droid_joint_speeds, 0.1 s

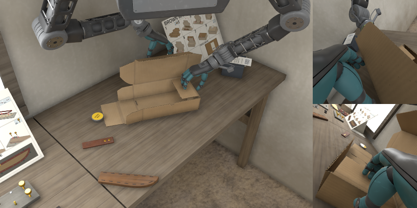R joints -9 49 -49 89 -65 41 62, 191 -179 84, -2 32 -95, -5 95 32, 54, tips 15 13 124, 21 83 125, 4 81 124, -12 82 121. L joints 18 31 -69 111 43 -54 -22, 269 -38 217, -4 -1 -100, -8 100 0, 93, tips 15 7 124, 21 -101 125, 4 -101 125, -12 -102 122. Torso joints 652. Base. Camera -913 240 966, 74 -17 -65, -21 -98 1

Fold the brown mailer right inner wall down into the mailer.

[0.23, 0.07, -0.38, 0.19, -0.67, -0.38, 0.78, 0.41, 0.000, 0.000, 0.000, 0.000, 0.000, 0.000, 0.001, 0.013, 0.004, 0.000, 0.000, 0.000, 0.00, 0.02, 0.00, 0.01, 0.00, 0.00, 0.00, 0.02, 0.000, 0.000, 0.000, 0.000, 0.000, 0.000, 0.000, 0.000, 0.000, 0.000, 0.000, 0.000, 0.000, 0.000, 0.000, 0.00]
